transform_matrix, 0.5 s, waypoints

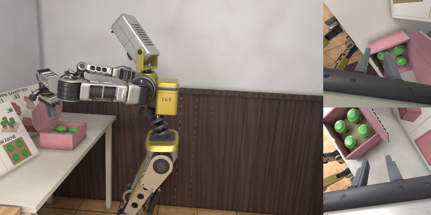R 533 -273 218, 16 48 -86, 90 -42 -7, 36. L 487 129 212, -1 -22 -98, 79 -60 13, 30. Base. Camera -85 1388 602, 3 -97 -24, -100 -4 4
right matrix: 0.397 0.904 0.158 0.533 0.769 -0.422 0.480 -0.273 0.501 -0.069 -0.863 0.218; gripper: 0.036
left matrix: 0.613 0.790 -0.008 0.487 0.769 -0.600 -0.221 0.129 -0.179 0.129 -0.975 0.212; gripper: 0.030
base: 0.000 0.000 0.000

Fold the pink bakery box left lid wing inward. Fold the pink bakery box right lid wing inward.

right matrix: 0.091 0.995 0.039 0.577 0.813 -0.097 0.574 -0.269 0.575 -0.020 -0.818 0.240; gripper: 0.030
left matrix: 0.318 0.948 -0.031 0.533 0.896 -0.311 -0.317 0.140 -0.310 0.072 -0.948 0.238
